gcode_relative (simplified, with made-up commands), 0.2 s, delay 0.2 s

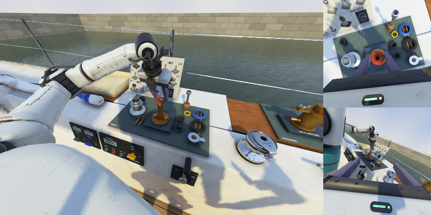R 258 -301 275, 49 87 -7, 86 -46 21, 128. L 514 291 181, 36 4 -93, 11 -99 0, 52. Base. Head 33 40. Camera 141 46 494, 64 41 -65, 54 -84 0

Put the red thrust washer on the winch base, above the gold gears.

T2 G91 G1 X-0.3 Y0.1 Z-10.2 A0.0 B0.0 C0.0 S46.2
